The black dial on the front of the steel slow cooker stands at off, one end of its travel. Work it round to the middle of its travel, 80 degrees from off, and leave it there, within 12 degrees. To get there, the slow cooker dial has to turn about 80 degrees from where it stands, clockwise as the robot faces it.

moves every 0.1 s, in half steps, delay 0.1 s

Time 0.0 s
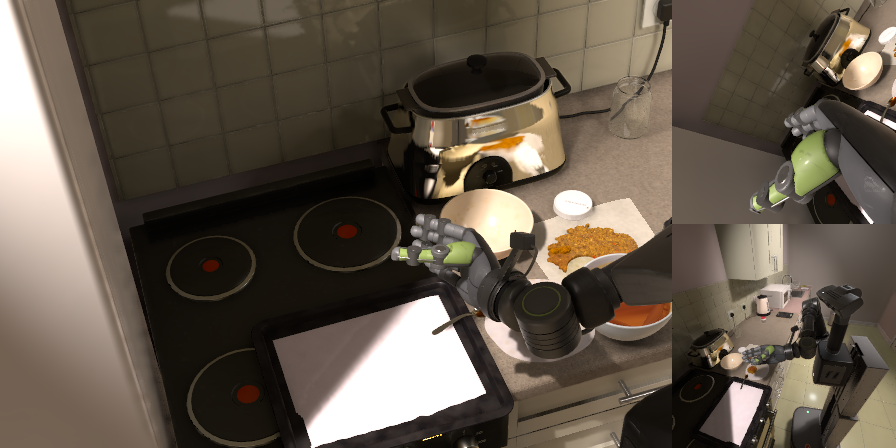C542 R509736503405493531526539588084t516498613i525600610m507602614r489602610l471598591e615720489

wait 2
Rr499492502l500498501
Rr498467499l501481506
Ri501500500r499447479l502457498
R500500500r500456457l503451476
Rr501479457l503468463
Rr501498474l501490472
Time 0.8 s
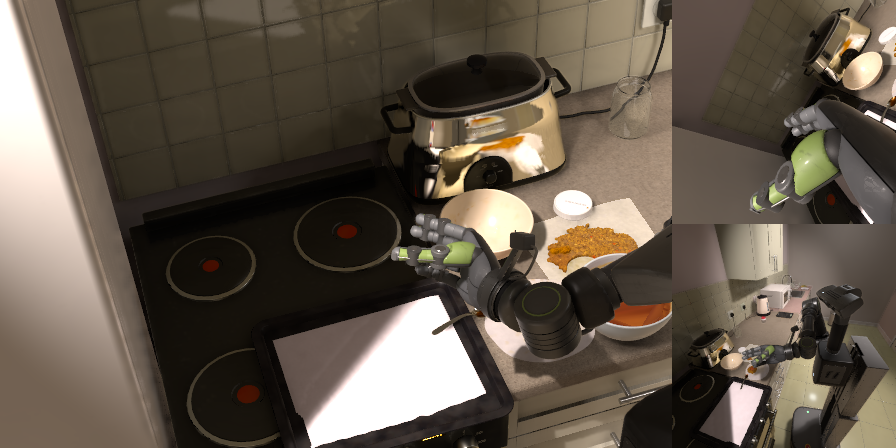C542 R509736503405494531526539588084t516498613i526600610m507602614r487549590l473554589e615720489

Rl500501488
Rr500500497l500500495
R501502503t500506500i500495502m500494500r500500499
R505504508496502502500t500512500i500490503m500488500r500500499e500506514
R512512519494504506500t500511500i500490503m500488500e502512530
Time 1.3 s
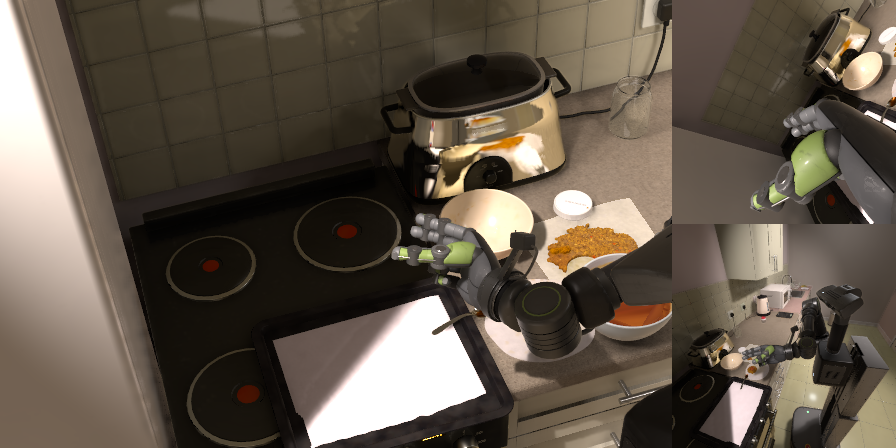C542 R509737503405493531526539588081t516501614i526597611m507599614r488546564l474544558e615720489

R520520532490508508500t500511500i500490502m500488500e508516536
R528530549486510510500t500511500i500489502m500488500
R537536561481514514500t500510500i500490501m500488500
R546544574478516517500t500509500i500491501m500488500
R551550580475518517500t500509500i500491500m500489500
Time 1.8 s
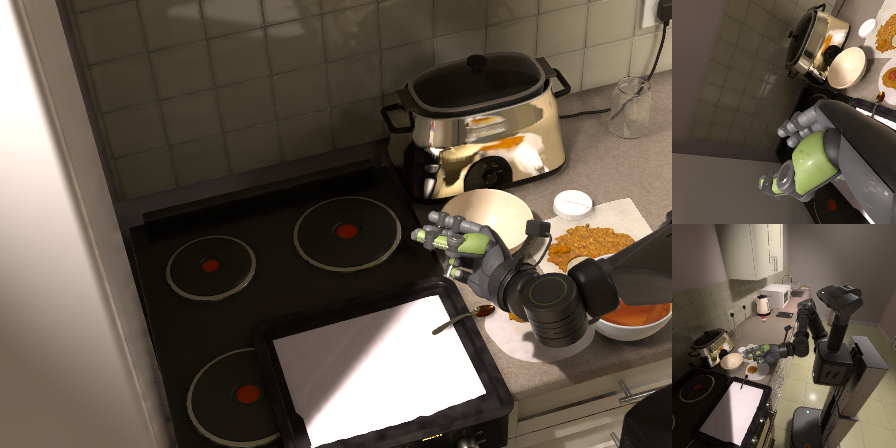C542 R516743515409489540529551581046t516518614i526581614m506579614r488546564l474544558e618723497

R554554586474520519500t500510500i500491500m500495500
R554554586474520519500t500501499i500501500
R553556588474520519500t501511497i499497500m500493498r500500499l500500499
R552554585474520519500t500502500i500499500m500498500r499500500l501500500
R553554588474520519500t500502501i500496500r500500501l501500500e542530524
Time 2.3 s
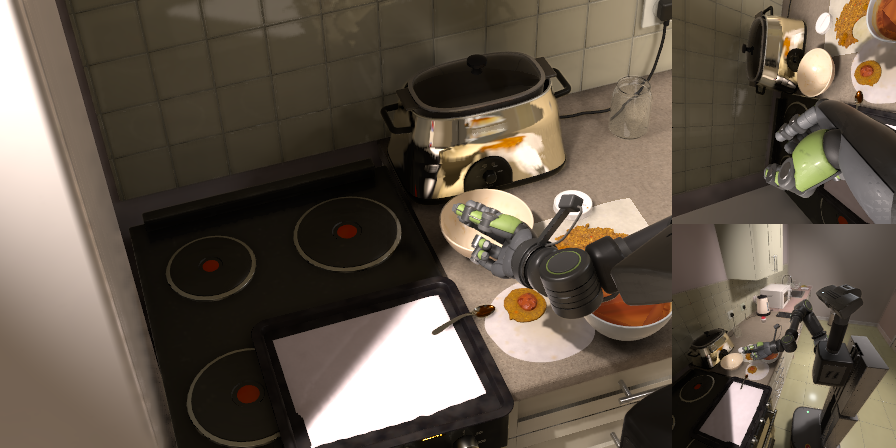C542 R530757537419485557530572562026t517529612i526574614m506569614r488546563l474544558e628730507

R554552586474520519500t500500501i500498500m501500500r500500501l500500501
R554552586474520519500t501516495i499491499m500493498r500500498l500500499
R554554586473520521500t500501500i500499500m500501500r500500499l499500500
R553552588473520521500
R551550587474520519500r500500501
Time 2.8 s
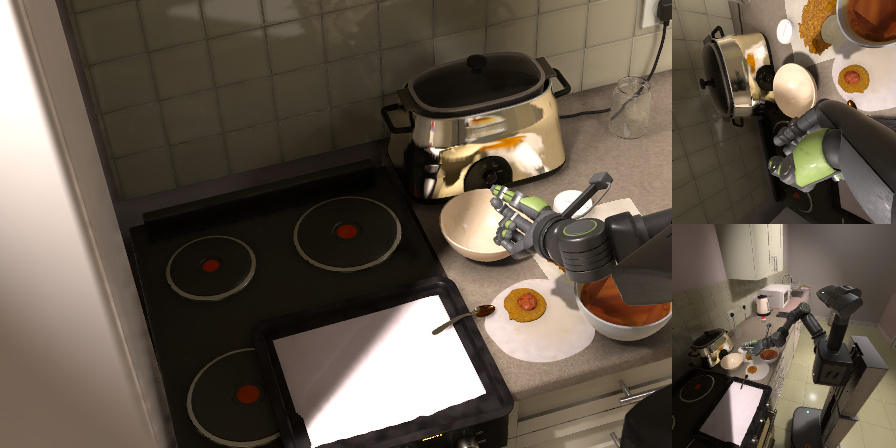C542 R544770559432487573524589538016t517535612i525568614m507567614r488546563l474544558e639740513

R551552587474520519500i500501500
R552552585476520520500
R552550583476518520500
R548546580477518518500
R544540573479516515500
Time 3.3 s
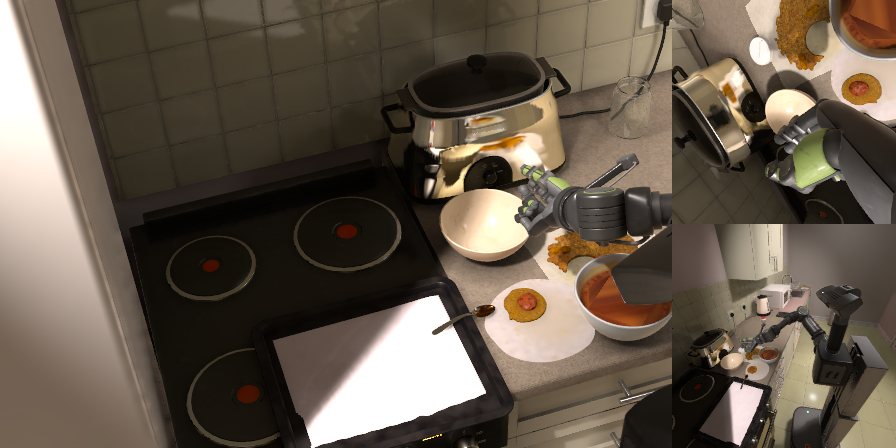C542 R558784582447494585512598514024t516530613i526570614m507570614r488546563l474544558e647750517

R537536561481514514500
R530530550484512511500
R525524539487510509500
R518514528491506506500
R511510516494504506500
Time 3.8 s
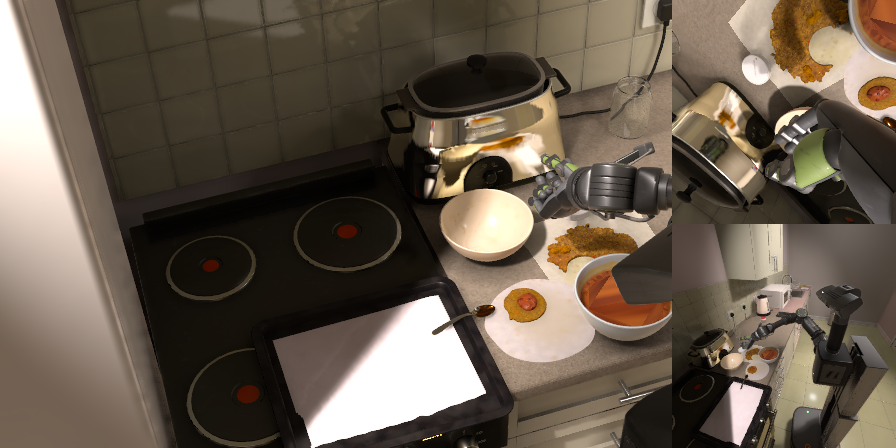C542 R567792596457502590503600499024t516530613i526570614m507570614r488546563l474544558e648755518

R505502508
R500500500
hold
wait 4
R498496496
hold
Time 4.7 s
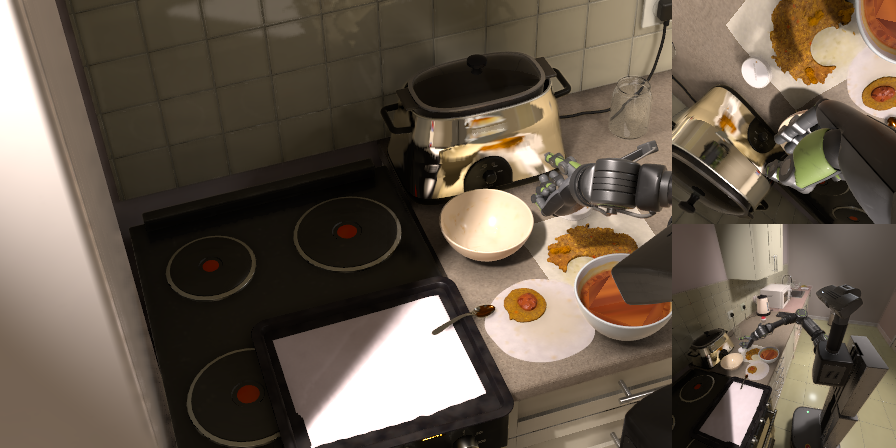C542 R568793598458503591501600497024t516530613i526570614m507570614r488546563l474544558e649756519

R496496495
hold
hold
R499498497
R499504497
R499518497e500520500
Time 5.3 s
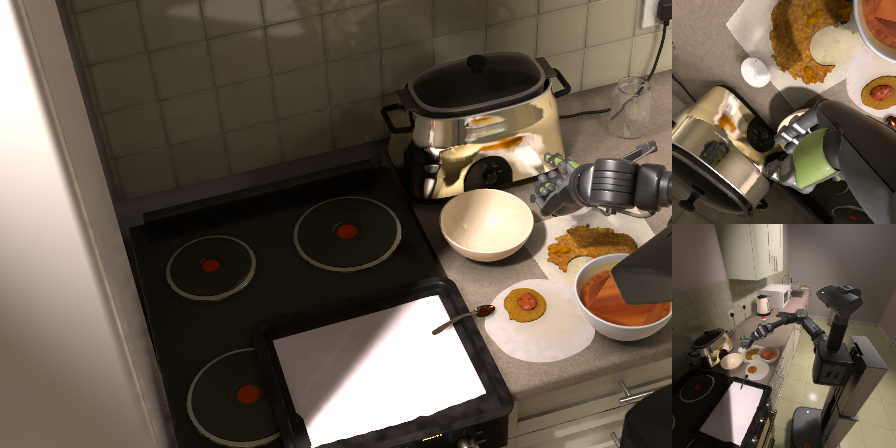C542 R567793598458503591501600497024t516530613i526570614m507570614r488546563l474544558e649755519

R499536497e500538500
R499546497e500550500
R498544499e500548500
R499534497e500540500
R499518497e500522500
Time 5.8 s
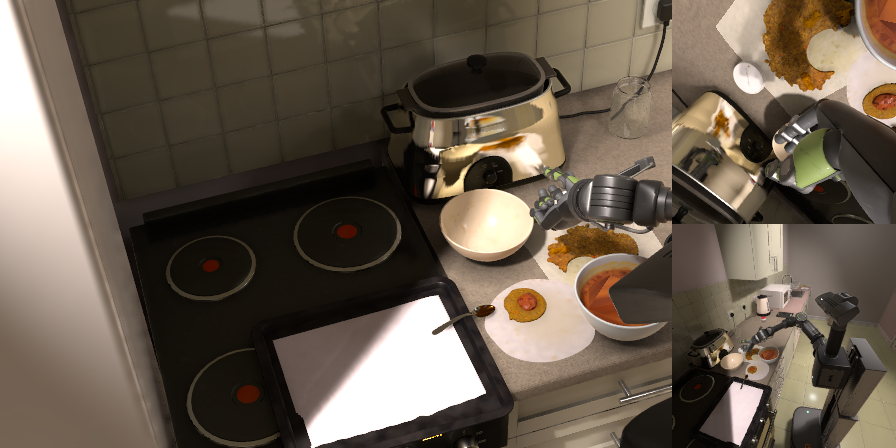C542 R568802598458503591501600497024t516530613i526570614m507570614r488546563l474544558e649764519

Re500508500
hold
hold
R499504509
R501512522
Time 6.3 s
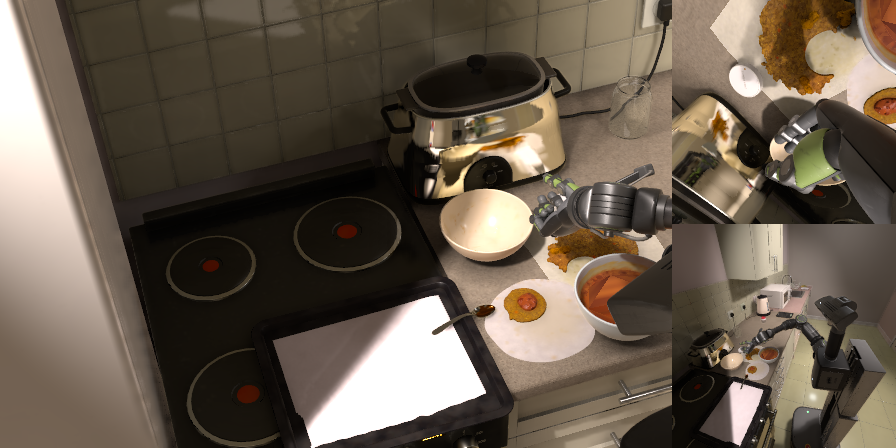C542 R568804598458503591501600497024t516530613i526570614m507570614r488546563l474544558e649767519

R503522540
R507532556
R509540572499498502500
R509546584
R510548589
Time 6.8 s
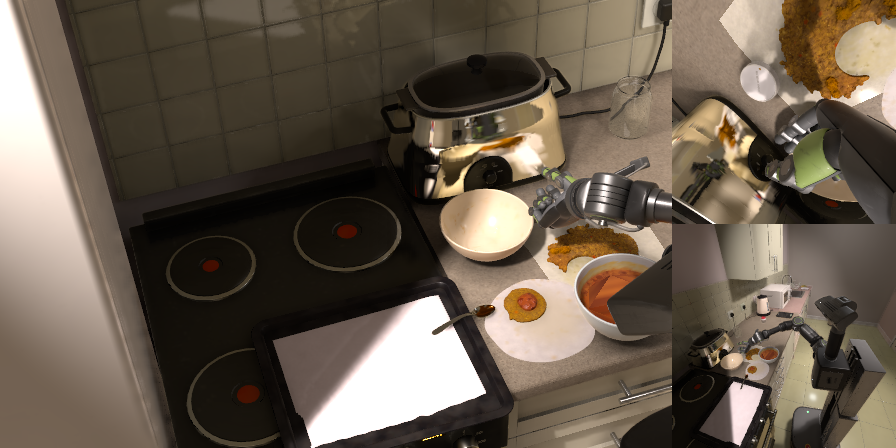C542 R569813614457504590500600496024t516530613i526570614m507570614r488546563l474544558e642771523

R508546588500498500500
R494540570
R477532547502498501500
R465518518
R459508498
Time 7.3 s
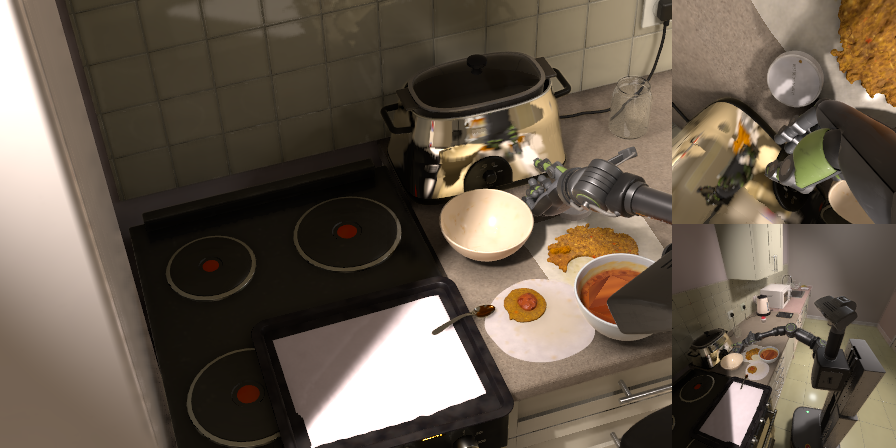C542 R568822629456503590500600496024t516530613i526570614m507570614r488546563l474544558e630779527

R456500487500500500500
R457502485
R459502486
R460502484
R460500484
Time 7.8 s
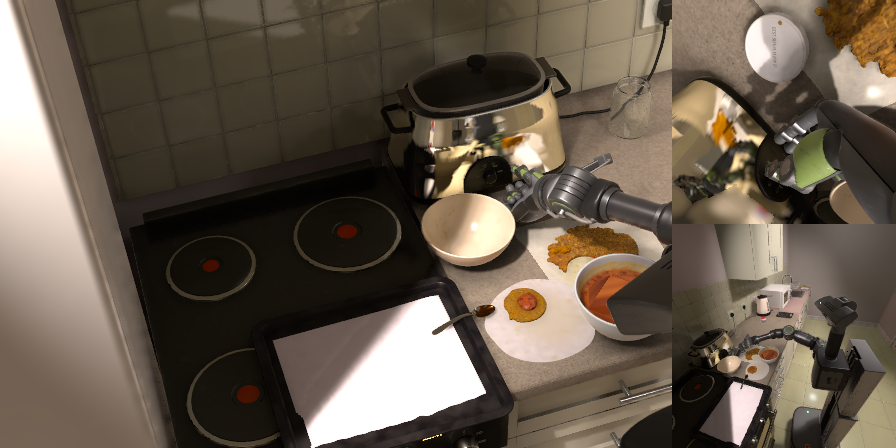C542 R557823627456503590499600496024t516530613i526570614m507570614r488546563l474544558e622780528

R460500484
R464500486
R469500490
R482500498
R496500507
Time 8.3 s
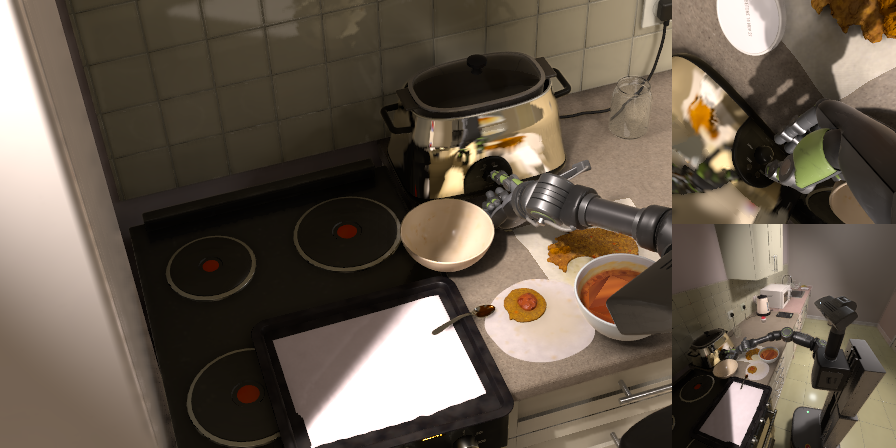C542 R549824625456503590500600496024t516530613i526570614m507570614r488546563l474544558e615781527

R502500511
R504498509
R501496506
hold
hold
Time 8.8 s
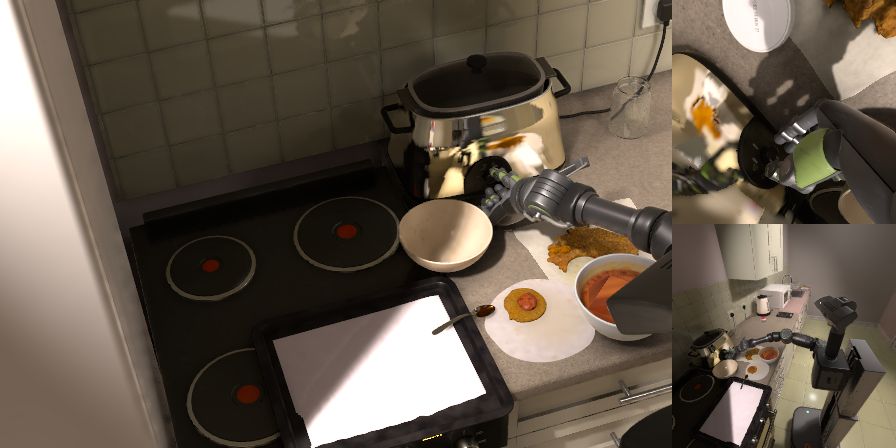C542 R549824627456503590500600496024t516530613i526570614m507570614r488546563l474544558e614783527

hold
R498500499
R497504501500498500500
R495506504
R496504507
R495500508502500501500
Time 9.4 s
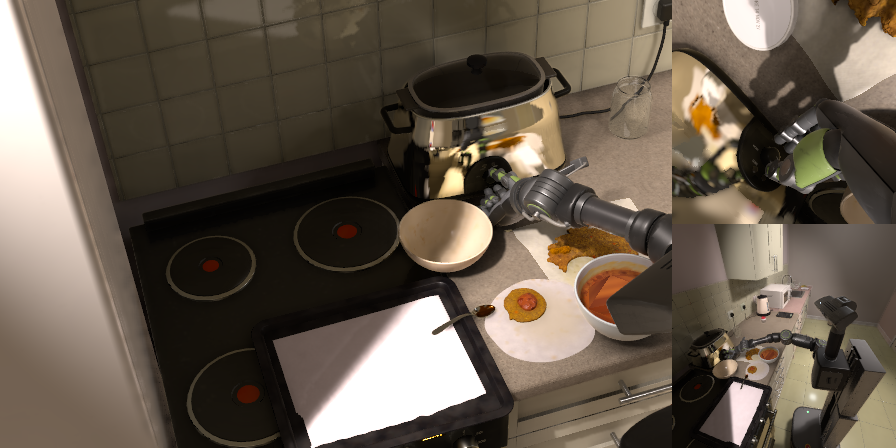C542 R549825628455504589499600496024t516530613i526570614m507570614r488546563l474544558e612784527

R496500510
R496498510
R496498510
R495496508
R500498496
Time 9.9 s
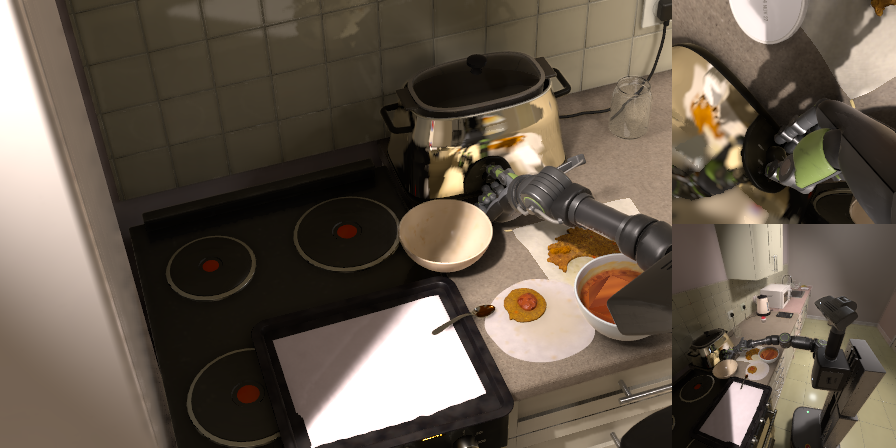C542 R548825631455503589499600496024t516530613i525570614m507570614r488546563l474544558e607788526

hold
hold
hold
hold
hold
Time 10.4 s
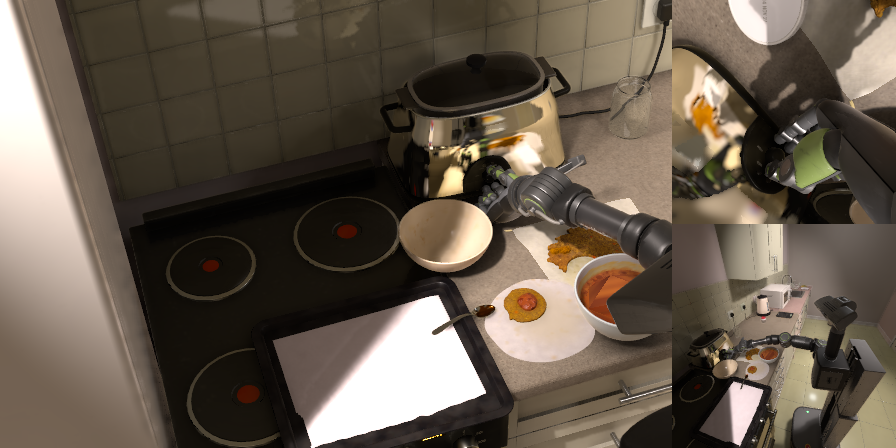C542 R548826630455503589499600496024t516530613i525570614m507570614r488546563l474544558e608787526

Rt500504500i500499500m500496500
Rt500506500i500498500m500495500
R499496497i500497500m500495500
Rt500500499i500496500m500495500
Rt500499499i500496499m500495500
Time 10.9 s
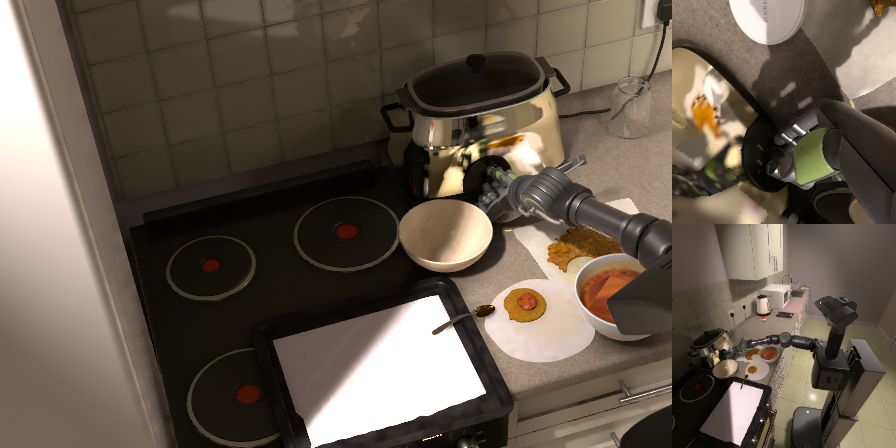C542 R548825630455503589499600496017t516534614i525568614m507565614r488546563l474544558e608787526

Rt500499500i500496500m500495500
R498498499i500499500m500501500
hold
R498498499i500498500
R498498499i500496500
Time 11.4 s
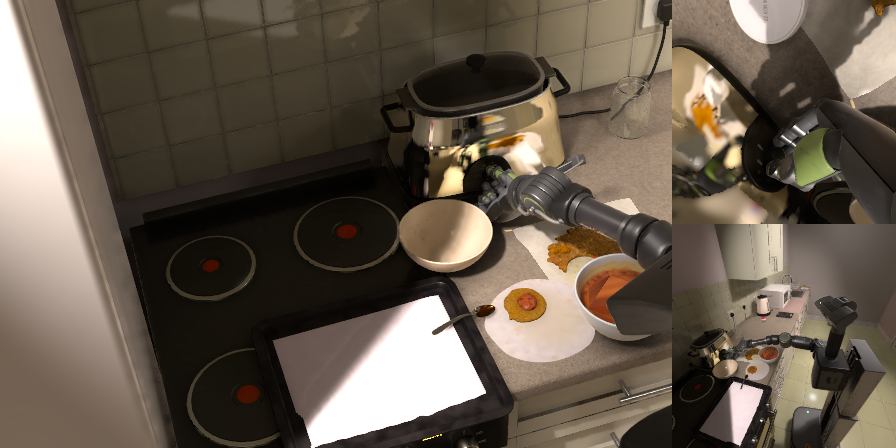C542 R548825630455503589499600496016t516532614i526565613m507564615r488546563l474544558e608787526

R498498499i500499500
R498498499t501511497i500497500m500495499r500500499
R498498499t503521492i499493498m499490496r500500498l501500498
R498498499t504527488i498489497m499487494
Rt503522491i498490498m499490496r500500498
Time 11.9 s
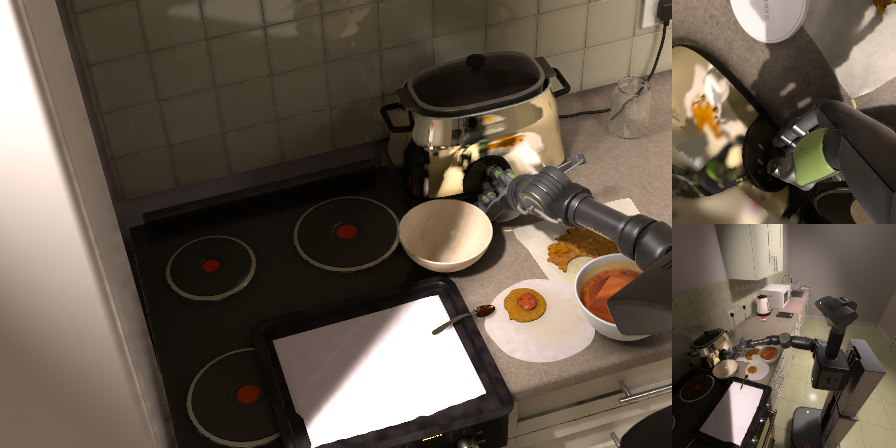C542 R548825631455503589499600496012t516535613i526563613m506562614r488546562l474544557e607788526

R497500501t503522491m500490496r500500498l501500498
Rt504525489i498489497m500489495r500500498
R497498501t505529486i498488496m500488494r500500498l500500498
Rt505531485m499487494r500500498l500500498
Ri498487496r500500498l500500498
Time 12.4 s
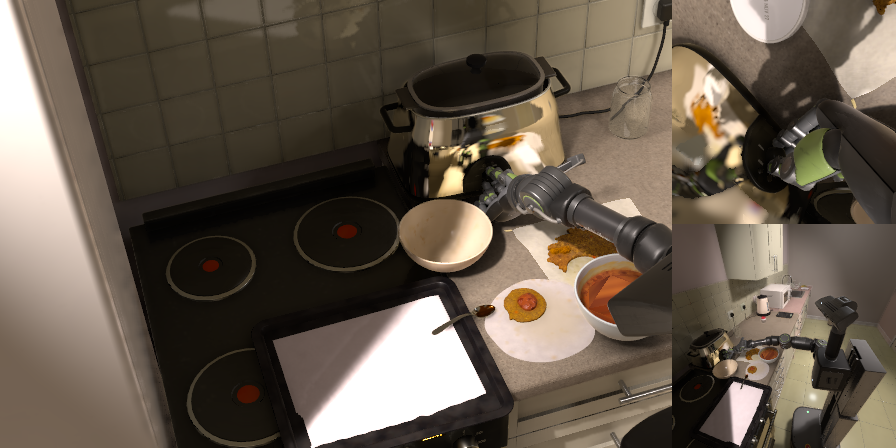C542 R548825631455503589499600496011t516535613i525562613m507562614r488546559l475544554e606789526

Rr500500498l500500498
Rr500500498
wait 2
R497500501499500502500
R497500501496500510500t506530485i499487496r500501499l500501499
R497500501495502518500
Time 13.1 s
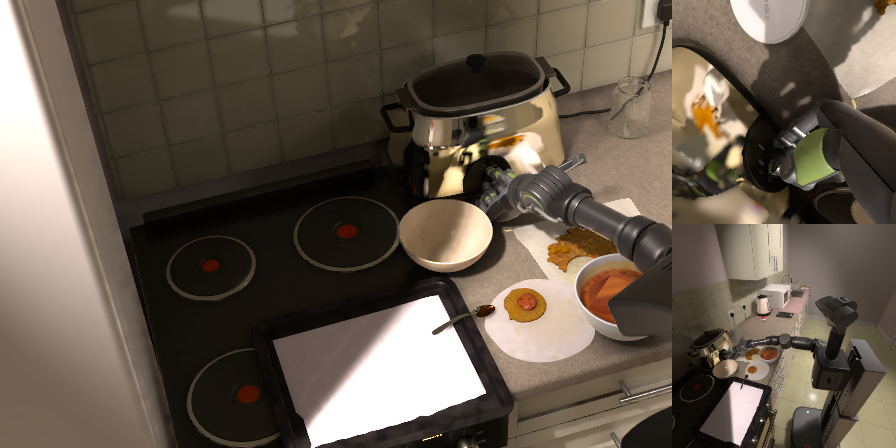C542 R548825631455503589498600496011t515535613i525562613m506562614r488546557l475544552e606789526

R497500501493502529500
R497500501492502535500
R497500501490502539500
R497500498490502539500
R496500500490502539500t510530485m499485493r500501499l500501500
